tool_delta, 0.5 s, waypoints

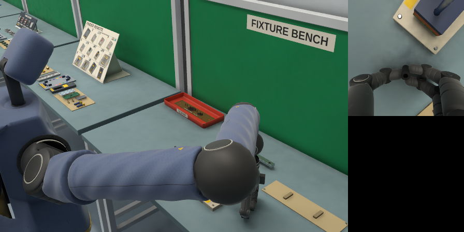R 195 920 985, 0 100 0, 31 0 95, 8, tips 0 -19 159, 15 15 160, -15 9 160. Base. Camera 927, -3 49 87, 100 5 0

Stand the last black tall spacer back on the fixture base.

R500500480500500500492t500503499i500497499m500501499 B500501500
